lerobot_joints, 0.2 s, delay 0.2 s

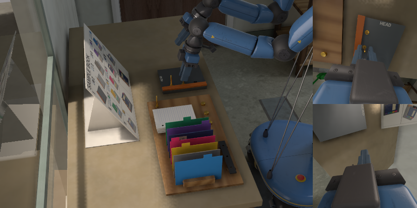R joints -6 7 110 0 -77 -86, 604 -162 109, 64 6 -77, 77 1 64, 0. L joints -24 28 78 -6 -92 23, 613 9 54, 26 0 -97, 0 -100 0, 20. Torso joints 658. Base. Camera 877 1413 1109, -8 -76 -64, -99 14 -5
{"right_j1.pos": -6.0, "right_j2.pos": 7.4, "right_j3.pos": 109.9, "right_j4.pos": -0.4, "right_j5.pos": -77.3, "right_j6.pos": -85.6, "right_grip.pos": 0, "left_j1.pos": -23.5, "left_j2.pos": 27.9, "left_j3.pos": 77.9, "left_j4.pos": -6.0, "left_j5.pos": -91.9, "left_j6.pos": 22.7, "left_grip.pos": 22, "t1.pos": 658.4, "forward.pos": 0.0, "left.pos": 0.0, "turn_left.pos": 0.0}

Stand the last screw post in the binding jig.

{"right_j1.pos": -6.0, "right_j2.pos": 7.5, "right_j3.pos": 109.8, "right_j4.pos": -0.4, "right_j5.pos": -77.2, "right_j6.pos": -85.6, "right_grip.pos": 0, "left_j1.pos": -23.0, "left_j2.pos": 29.5, "left_j3.pos": 81.6, "left_j4.pos": -5.9, "left_j5.pos": -97.1, "left_j6.pos": 21.6, "left_grip.pos": 22, "t1.pos": 658.4, "forward.pos": 0.1, "left.pos": -0.1, "turn_left.pos": 0.0}
